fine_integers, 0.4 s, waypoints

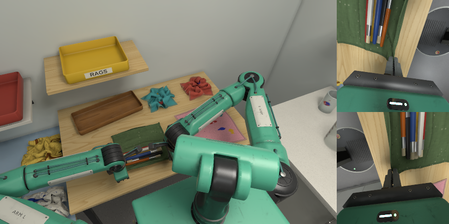R 394 -57 57, 17 3 -98, 98 -1 17, 3. L 405 160 58, 21 -8 -98, -98 0 -21, 3. Base. Camera -68 157 921, 61 -27 -74, -39 -92 1
39362,-5708,5744,21539,21365,2213,299,40485,15951,5839,-21365,21530,-3047,266,0,0,0

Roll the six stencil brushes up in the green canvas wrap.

40250,-5838,7151,21446,21249,2705,399,41201,15996,7048,-21344,21456,-2854,328,4,0,-1
